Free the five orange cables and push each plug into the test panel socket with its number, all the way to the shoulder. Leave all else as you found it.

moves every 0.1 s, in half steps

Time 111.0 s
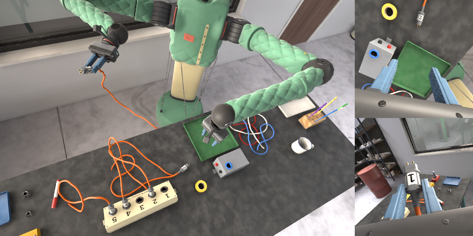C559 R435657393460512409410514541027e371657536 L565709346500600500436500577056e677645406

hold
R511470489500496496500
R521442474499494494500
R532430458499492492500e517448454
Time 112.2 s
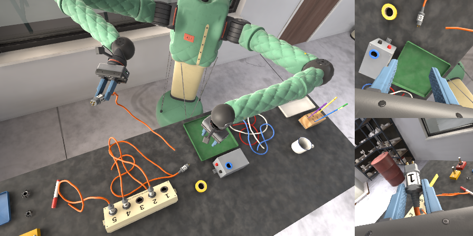C559 R455655354475525406409526531027e385637501 L565709346500600500436500577056e677645406

R569574426518484496500e543498407
R574580442524476500500e542498417
R581588451528470501500e542498423
R588594459532466503500e546496423
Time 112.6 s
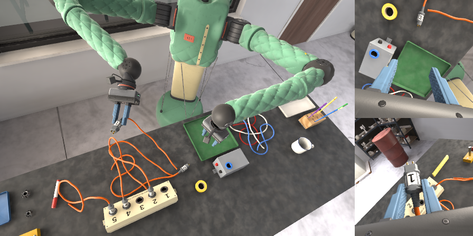C559 R471673339491541409405523520027e393636485 L565709346500600500436500577056e677645406

R591598462535462504500e554494420
R587596463537462504500e562490417
R583598465539464506500e569494410
R575594466541468512500
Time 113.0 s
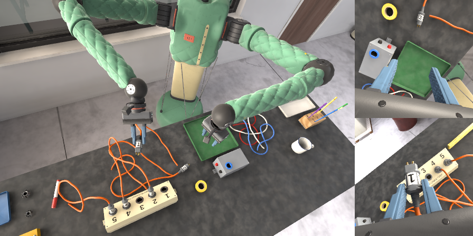C559 R490695330512564424401517499027e405633469 L565709346500600500436500577056e677645406

R567596465544468516500
R558596462544470518500
R550594463546472521500
R548596463547472523500
